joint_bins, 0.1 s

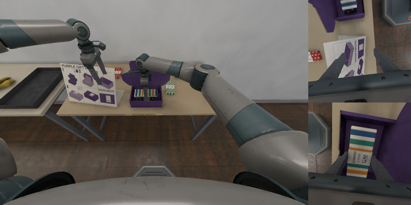R joints 78 2 -88 63 78 -86 -29, 683 63 103, 0 0 -100, 100 1 0, 74. L joints 109 45 -114 90 103 -80 -49, 657 332 266, 0 0 -100, -100 -1 0, 93. Torso joints 767. Base. Head 0 52. Camera 132 2 685, 61 0 -79, 0 -100 0

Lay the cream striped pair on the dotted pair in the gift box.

126 127 125 126 128 132 127 145 128 128 128 128 128 128 128 185 128 128 128 128 128 128
